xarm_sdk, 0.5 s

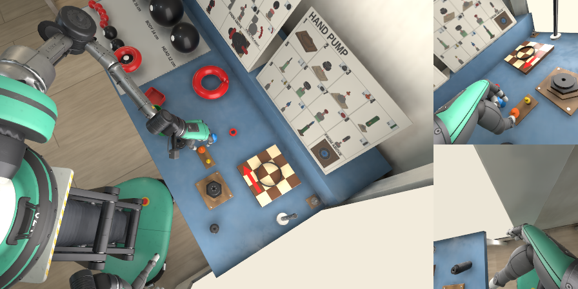R 321 -116 882, 52 55 -65, 21 -83 -52, 96, tips 15 -12 123, 21 106 124, 4 106 125, -13 107 122, -28 104 102. L 389 305 809, 5 -13 -99, -93 -36 0, 21, tips 15 -22 124, 15 -72 126, 6 -43 74, -10 -40 66, -21 -39 59. Camera 474 12 1759, -3 30 -95, 100 10 0
right.set_servo_cartesian([321.0, -115.9, 882.2, -141.3, -33.2, -9.4])
right.set_gripper_position(850)
right.move_thumb(15.0, -12.0, 123.1)
right.move_index(21.1, 105.7, 124.2)
right.move_middle(4.0, 106.3, 125.3)
right.move_ring(-12.5, 106.7, 121.6)
right.move_little(-28.1, 104.4, 102.2)
left.set_servo_cartesian([389.3, 305.2, 808.9, -179.9, -7.9, -69.1])
left.set_gripper_position(184)
left.move_thumb(15.2, -21.7, 124.2)
left.move_index(15.3, -71.6, 125.7)
left.move_middle(6.3, -43.3, 74.4)
left.move_ring(-10.1, -40.2, 65.8)
left.move_little(-21.4, -39.3, 59.3)

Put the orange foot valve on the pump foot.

right.set_servo_cartesian([321.1, -115.9, 882.2, -141.2, -33.1, -9.4])
right.move_thumb(14.9, -12.0, 123.1)
left.set_servo_cartesian([389.2, 305.2, 777.2, -179.9, -7.9, -69.1])
left.set_gripper_position(74)
left.move_thumb(15.3, -28.3, 124.1)
left.move_index(15.4, -59.8, 125.8)
left.move_middle(6.2, -43.4, 74.5)
left.move_ring(-10.2, -40.2, 65.9)
left.move_little(-21.0, -38.8, 59.0)
